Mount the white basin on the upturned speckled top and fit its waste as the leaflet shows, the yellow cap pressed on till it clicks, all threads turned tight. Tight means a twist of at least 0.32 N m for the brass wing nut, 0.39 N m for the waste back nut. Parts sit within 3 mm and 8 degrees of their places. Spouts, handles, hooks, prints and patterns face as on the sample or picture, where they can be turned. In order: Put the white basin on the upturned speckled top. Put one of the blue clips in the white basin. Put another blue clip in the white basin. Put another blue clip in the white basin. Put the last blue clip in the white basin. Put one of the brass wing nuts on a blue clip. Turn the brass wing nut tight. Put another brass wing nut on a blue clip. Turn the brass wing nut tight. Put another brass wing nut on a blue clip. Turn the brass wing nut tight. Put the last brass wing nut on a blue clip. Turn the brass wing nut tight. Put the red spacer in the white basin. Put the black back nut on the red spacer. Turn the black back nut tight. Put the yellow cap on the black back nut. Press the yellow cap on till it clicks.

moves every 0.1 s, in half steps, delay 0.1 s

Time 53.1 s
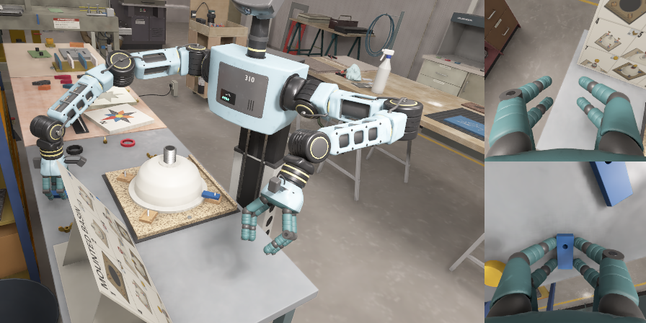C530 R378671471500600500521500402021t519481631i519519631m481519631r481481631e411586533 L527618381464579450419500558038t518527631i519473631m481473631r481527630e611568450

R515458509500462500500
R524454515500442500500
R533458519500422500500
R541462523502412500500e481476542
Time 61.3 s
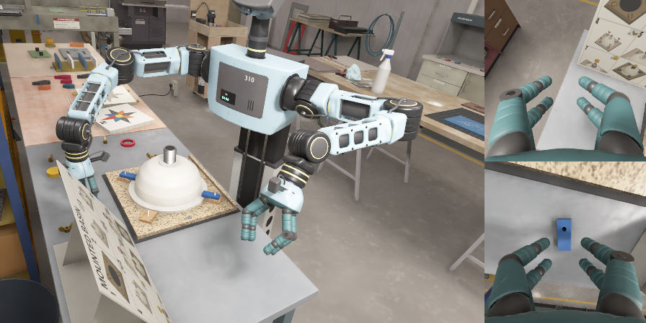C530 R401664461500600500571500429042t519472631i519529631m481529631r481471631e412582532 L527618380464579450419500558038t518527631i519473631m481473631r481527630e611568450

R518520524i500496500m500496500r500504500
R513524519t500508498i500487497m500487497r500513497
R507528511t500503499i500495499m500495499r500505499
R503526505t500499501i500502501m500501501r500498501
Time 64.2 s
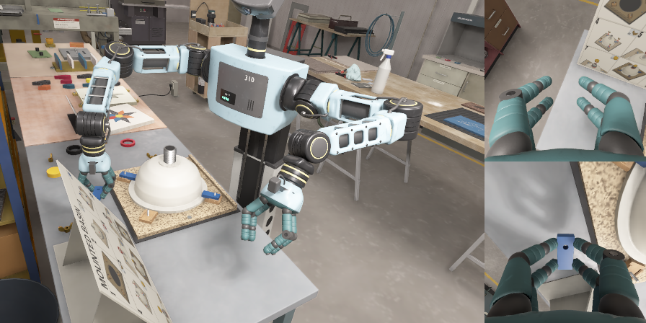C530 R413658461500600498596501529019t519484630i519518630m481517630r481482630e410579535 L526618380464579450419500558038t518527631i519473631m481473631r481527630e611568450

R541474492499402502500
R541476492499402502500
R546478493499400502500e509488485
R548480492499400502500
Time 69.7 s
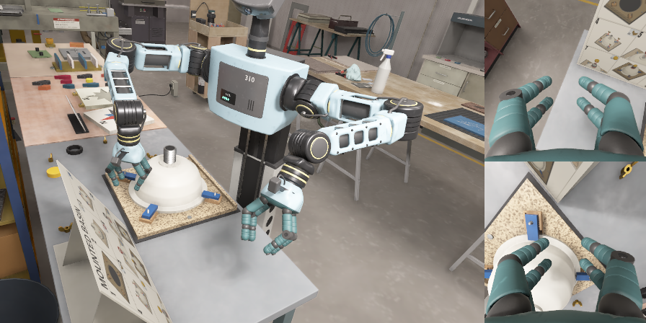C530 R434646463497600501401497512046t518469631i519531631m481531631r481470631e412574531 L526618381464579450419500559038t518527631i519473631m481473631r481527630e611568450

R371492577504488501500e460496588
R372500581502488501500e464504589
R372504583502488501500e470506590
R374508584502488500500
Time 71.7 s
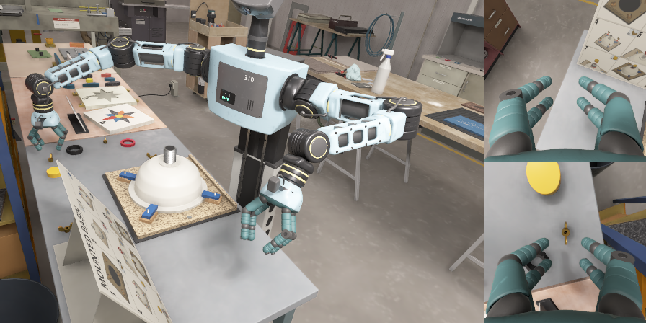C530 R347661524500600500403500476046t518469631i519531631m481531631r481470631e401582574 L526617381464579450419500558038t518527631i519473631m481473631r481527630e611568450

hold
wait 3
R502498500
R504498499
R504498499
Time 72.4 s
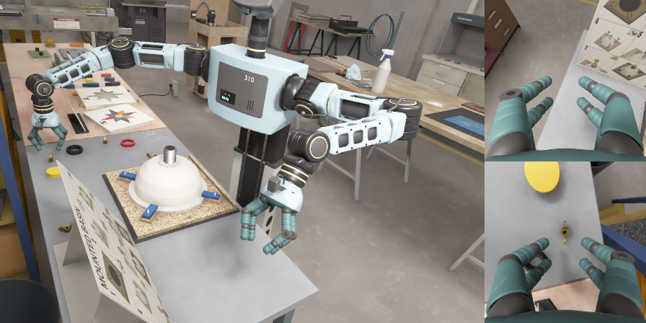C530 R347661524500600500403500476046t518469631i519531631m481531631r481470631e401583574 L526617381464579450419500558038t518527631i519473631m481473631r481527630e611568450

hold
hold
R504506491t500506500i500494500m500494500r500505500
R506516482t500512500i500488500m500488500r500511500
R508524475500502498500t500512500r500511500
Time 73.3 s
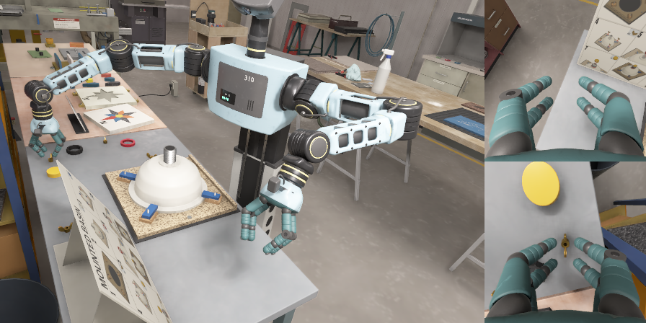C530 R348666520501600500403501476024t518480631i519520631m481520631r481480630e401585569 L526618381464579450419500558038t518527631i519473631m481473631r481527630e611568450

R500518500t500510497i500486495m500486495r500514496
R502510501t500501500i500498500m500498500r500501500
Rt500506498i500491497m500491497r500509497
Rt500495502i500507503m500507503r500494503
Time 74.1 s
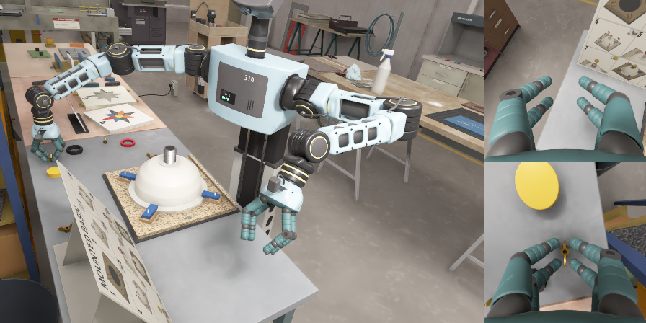C530 R348670519501600500403501476015t518484631i519515631m481515630r481485631e401587567 L526617381464579450419500558038t518527631i519473631m481473631r481527630e611568450

R500502502500498502500t500504500i500495500r500505500
R503502503t500505500i500495500m500495500
Rt500506500i500494500m500494500r500506500
Ri500495500m500494500r500505500
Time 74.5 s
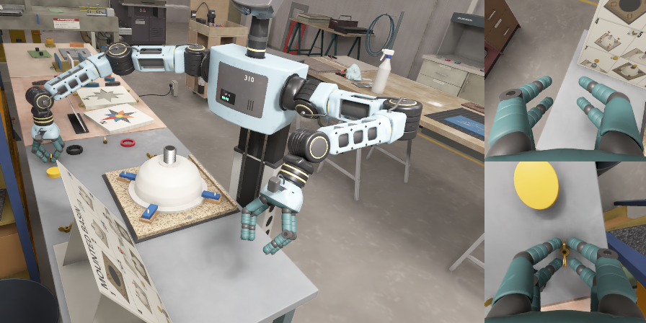C530 R348670519500600500403500476008t518487631i519512631m481513631r481488631e401587567 L526617381464579450419500558038t518527631i519473631m481473631r481527630e611568450

Rt500505500i500495500m500495500r500505500
Rt500501500i500499500r500505500
Rt500504498i500494497m500495497r500505497
R504490501498498500500t500507497i500489495m500490495r500510495
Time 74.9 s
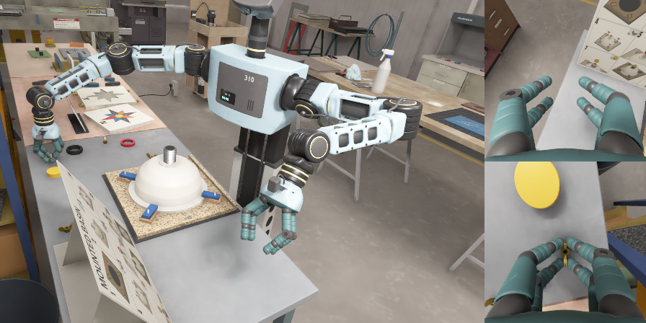C530 R348670519500600500403500476002t518491632i519509632m481509632r481491632e401587568 L526617381464579450419500558038t518527631i519473631m481473631r481527630e611568450

R508472498498496500500t500509496i500485493m500486493r500513493
R525450494498492500500i500486493
R552434485500488500500t500508496
R579424477500482500500m500488494
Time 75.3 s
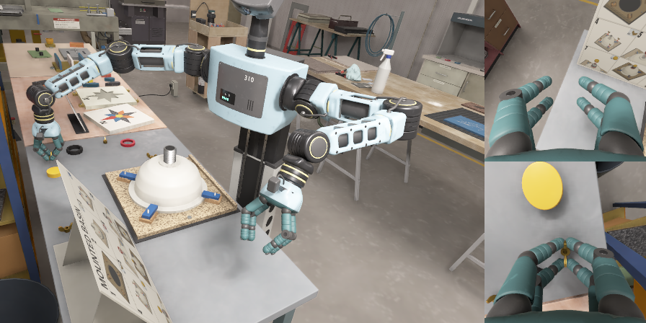C530 R349667519500600500404499474000t518492631i519508631m481508631r481493631e401585570 L526618381464579450419500558038t518527631i519473631m481473631r481527630e611568450

R598422470500480500500
R611422467498476499500
R617426465498476499500e506474532
R621430464498474499500
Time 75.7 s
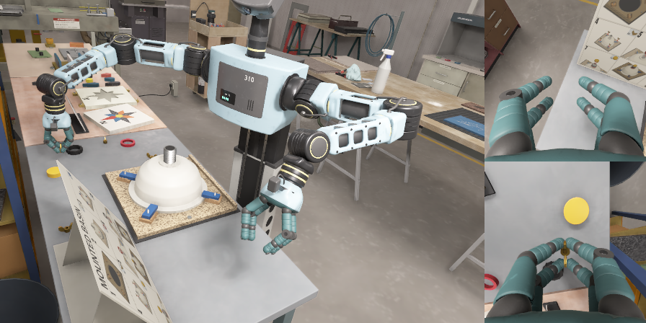C530 R363654514499600499407499464000t518492631i519507631m481508631r481493631e402580579 L526617381464579450419500558038t518527631i519473631m481473631r481527630e611568450

R623434464500474498500
R625436463500472498500
R627438463500472498500
R627442463500472498500
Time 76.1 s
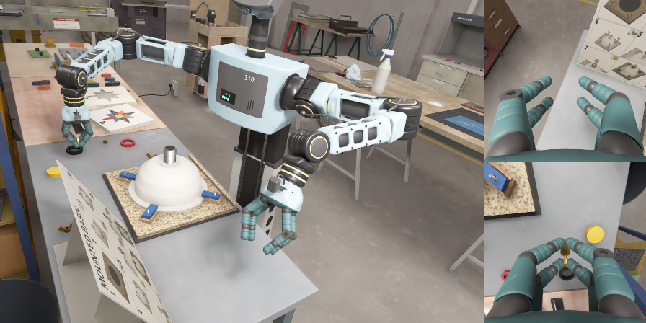C530 R383643508499600498413498450000t518492631i519507631m481508631r481493631e402576583 L526617381464579450419500558038t518527631i519473631m481473631r481527630e611568450

R629444462500472498500
R629446462500470498500e497474462
R631448462498468499500e497470455
R631452464500468498500
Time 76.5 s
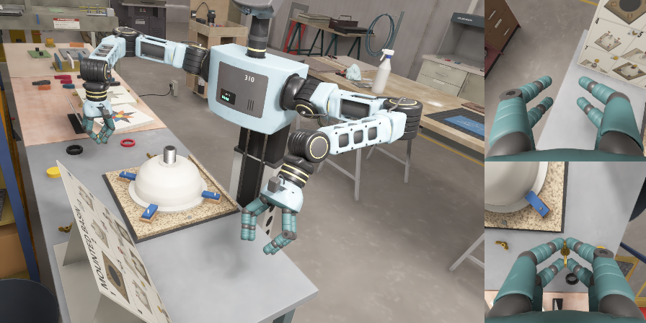C530 R403634501499600497422497437000t518492631i519507631m481508631r481493631e402574579 L526618381464579450419500558038t518527631i519473631m481473631r481527630e611568450

R633456463500468498500
R634460465500466498500
R635462463500464498500
R636466465500464498500e515466408
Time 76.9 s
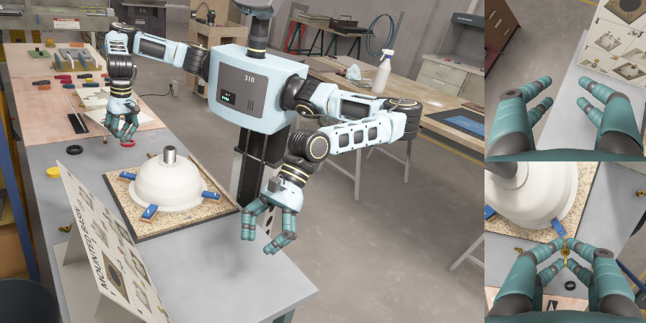C530 R425626494499600496435497424000t518492631i519507631m481508631r481493631e402569570 L526617381464579450419500558038t518527631i519473631m481473631r481527630e611568450

R637470464500462498500e521464402
R637474464498460500500e529464398
R637480464498458500500e537470392
R638488466500454500500e545476390
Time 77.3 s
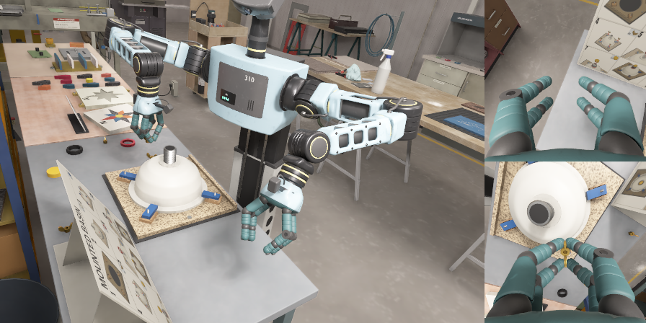C530 R446621488500600496452496412000t518492631i519507631m481508631r481493631e405563554 L526618381464579450419500558038t518527631i519473631m481473631r481527630e611568450

R638498468500452500500
R639510470500448500500
R637524473500444500500
R628542477502440500500
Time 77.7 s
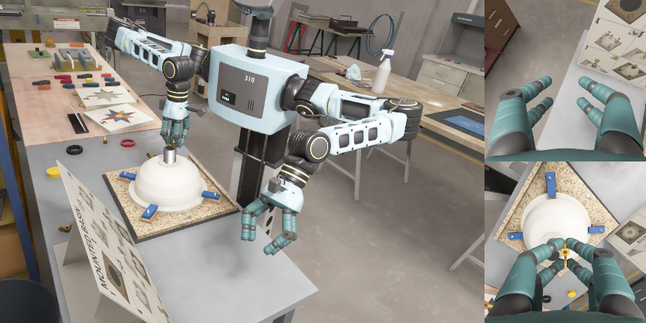C530 R468620482499600496477496403000t518492631i519507631m481508631r481493631e413559536 L527618380464579450419500558038t518527631i519473631m481473631r481527630e611568450

R617562484502436500500
R599584490504432499500e565540420
R578602499504430499500e556548435
R555610505504434499500
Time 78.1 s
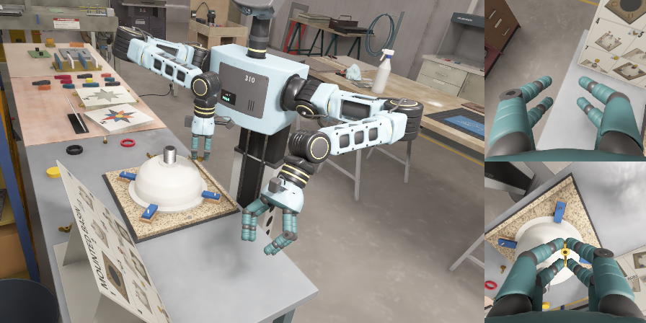C530 R488629478499600498512498401000t518492631i519507631m481508631r481493631e424563520 L527618380464579450419500558038t518527631i519473631m481473631r481527630e611568450

R537606507502438500500
R525590508502446500500
R520570505500456498500
R514544505500470498500
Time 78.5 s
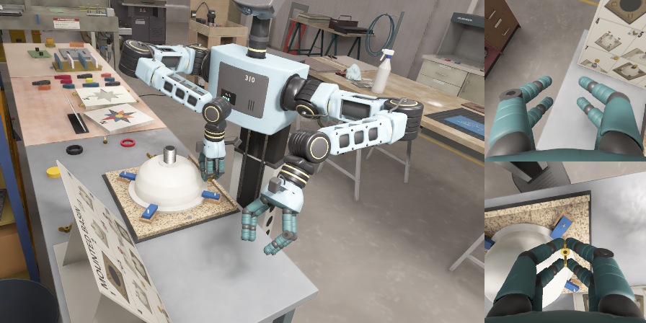C530 R495646478499600500546500411000t518492631i519507631m481508631r481493631e430571513 L527618380464579450419500558038t518527631i519473631m481473631r481527630e611568450

R509524504
R503508503500492500500
hold
hold
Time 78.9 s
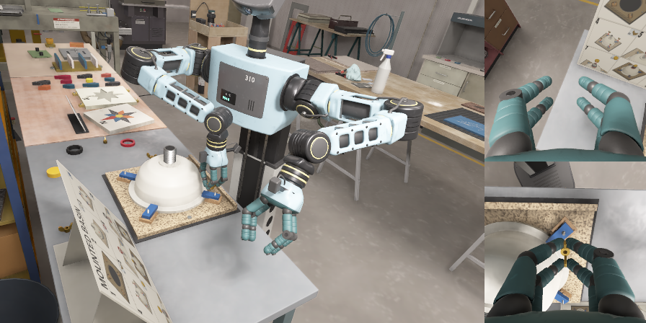C530 R497652479500600500557500418000t518492631i519507631m481508631r481493631e432575512 L527618380464579450419500558038t518527631i519473631m481473631r481527630e611568450

hold
hold
hold
R499500502
R497500505
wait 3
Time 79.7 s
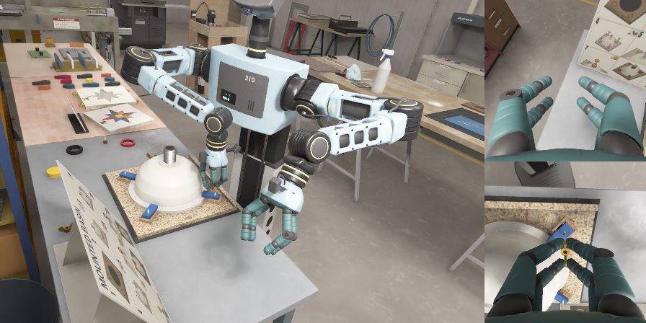C530 R497652479500600500557500418000t518492631i519507631m481508631r481493631e432575512 L527618380464579450419500558038t518527631i519473631m481473631r481527630e611568450

hold
R506506509
R514512515500500498500
R519518520
R519518520
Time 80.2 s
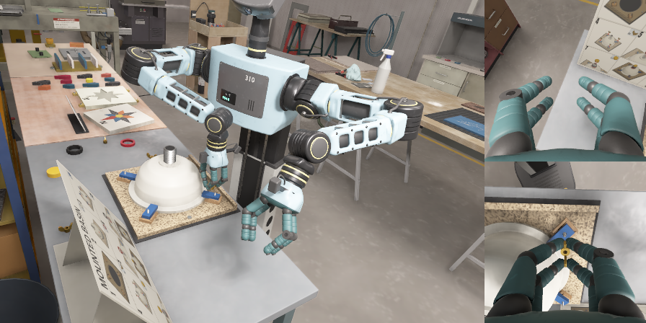C530 R498653480500600500557500418000t518492631i519507631m481508631r481493631e432575511 L527618380464579450419500558038t518527631i519473631m481473631r481527630e611568450

R514520515
R508518508
R503518505
R501514504
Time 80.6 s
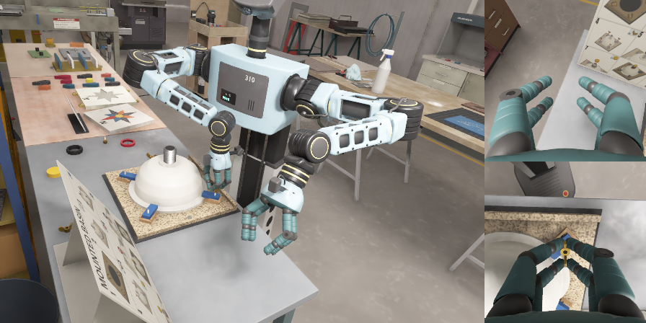C530 R500656482501600500557500418000t518492631i519507631m481508631r481493631e433577510 L527618380464579450419500558038t518527631i519473631m481473631r481527630e611568450

R499512502
R499510502
R499510504
R501508504
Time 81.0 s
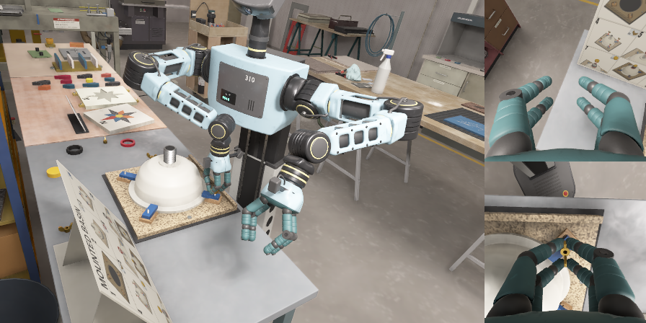C530 R500659482501600500557500418000t518492631i519507631m481508631r481493631e434578510 L527618380464579450419500558038t518527631i519473631m481473631r481527630e611568450

hold
hold
R501500504
hold
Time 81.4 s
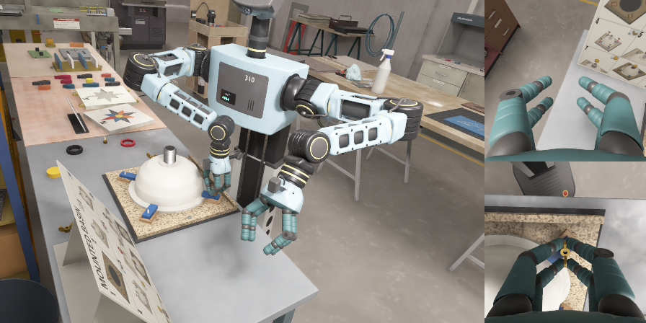C530 R500660482501600500557500418000t518492631i519507631m481508631r481493631e434579510 L526618380464579450419500558038t518527631i519473631m481473631r481527630e611568450

hold
R501500504500542500500
R501500504500584500500
R501500504500616500500
R500500502500628500500
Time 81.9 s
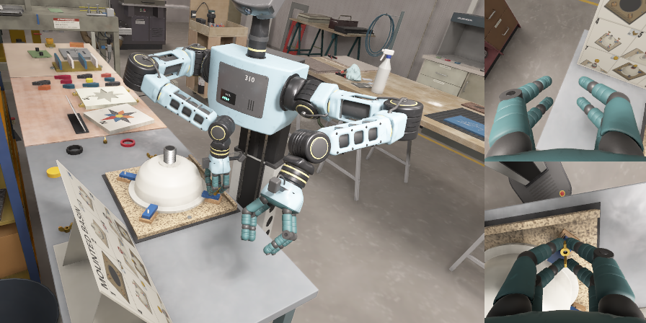C530 R500660482500600500534500406000t518492631i519507631m481508631r481493631e434579510 L526618380464579450419500558038t518527631i519473631m481473631r481527630e611568450

R500500502500630498500
R500500502500632498500
R500500502502632500500e498504500
R500500502502632500500
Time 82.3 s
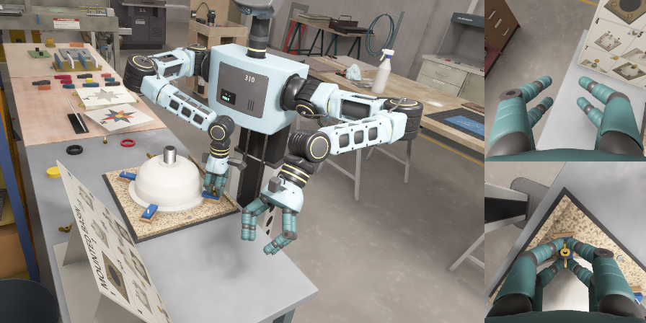C530 R500660482501600500462500407000t518492631i519507631m481508631r481493631e433580510 L526617381464579450419500558038t518527631i519473631m481473631r481527630e611568450

R500500502502632500500
R500500500500626500500
R500500500500590500500
R500500500500550500500
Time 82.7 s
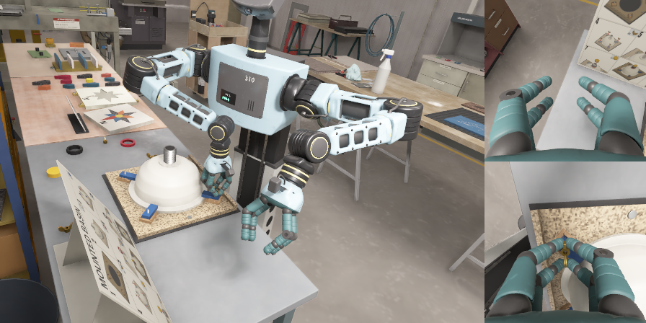C530 R500660482501600501410501456000t518492631i519507631m481508631r481493631e433581511 L527618381464579450419500558038t518527631i519473631m481473631r481527630e611568450

hold
hold
hold
R500500500498500500500
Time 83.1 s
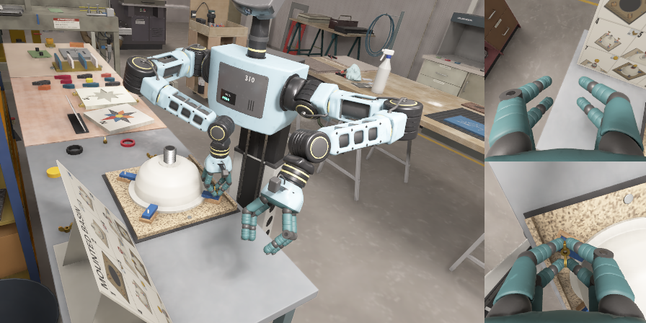C530 R500660482501600501405501469000t518492631i519507631m481508631r481493631e433581511 L527618381464579450419500558038t518527631i519473631m481473631r481527630e611568450

hold
hold
hold
R498500500496500499500t500504498i500494497m500494497r500506497
R499498502489500497500t500501500i500501500m500501500r500500501
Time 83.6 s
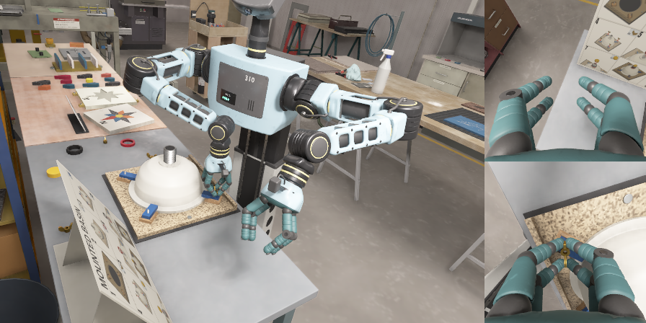C530 R500660482501600500405501469000t518492631i519507631m481508631r481493631e433581511 L527618381464579450419500558038t518527631i519473631m481473631r481527630e610568450

R499496504476500494500t500498500i500502500m500502500r500498500
R501494504465498490500t500496500i500504500m500504500r500496500
R505494505457498486500t500489500i500511500m500510500r500489500
R510492508453498485500t500479500i500521500m500520500r500478500
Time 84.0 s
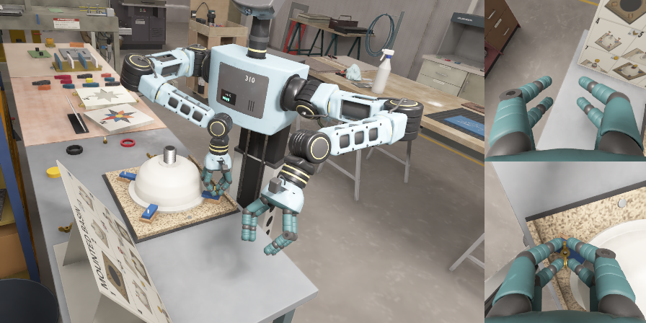C530 R500659482504599486405500469006t518489631i519510631m481511631r481490631e430580512 L527618380464579450419500558038t518527631i519473631m481473631r481527630e611568450

R515494509453500485500t500483500i500518500m500517500r500481500
R519494512451500485500r500488500
R522496530453500485500
R526496547455500484500
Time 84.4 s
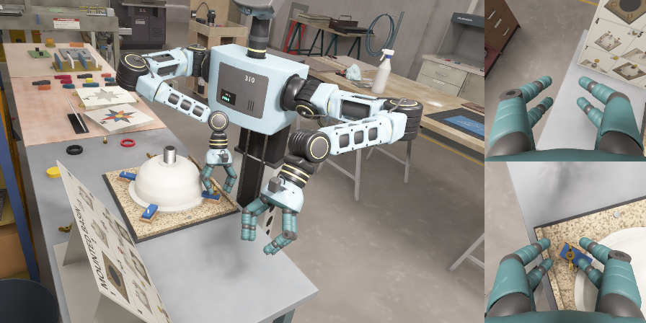C530 R503659482512591461405499469042t518471631i519529631m481528631r481471631e426581516 L527618381464579450419500559038t518527631i519473631m481473631r481527630e611568450

R536496545468500487500
R534496531
hold
hold
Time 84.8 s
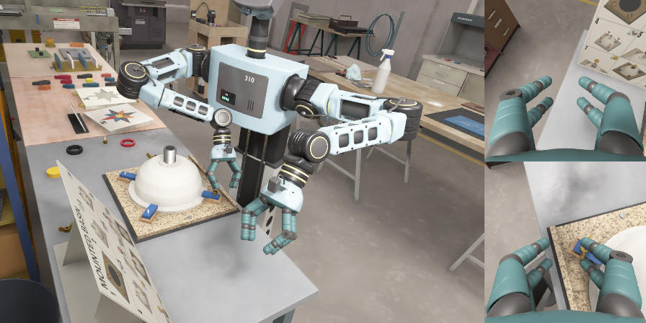C530 R508658488517582446405500469044t518470631i519530631m481531631r481471631e426588516 L526617381464579450419500559038t518527631i519473631m481473631r481527630e611568450

Rm500498500
Rm500497500
hold
Rm500497500
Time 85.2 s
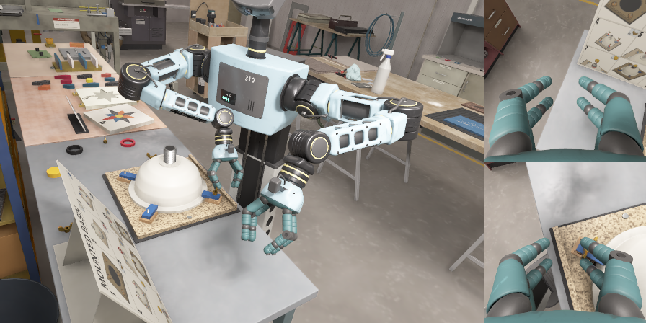C530 R509658488518582446405500469044t518470631i519530631m481531631r481471631e427589516 L527618380464579450419500558038t518527631i519473631m481473631r481527630e610568450

R500498502m500497500
R500494502
R500486502
R500478502
R500474502
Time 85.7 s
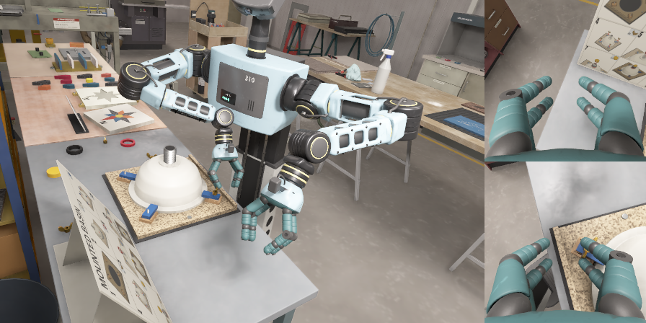C530 R509657488518582446405500469044t518470631i519530631m481529631r481471631e427588516 L527618380464579450419500558038t518527631i519473631m481473631r481527630e611568450

R499472502
R499476502
R499484502m500500499
Rm500501500
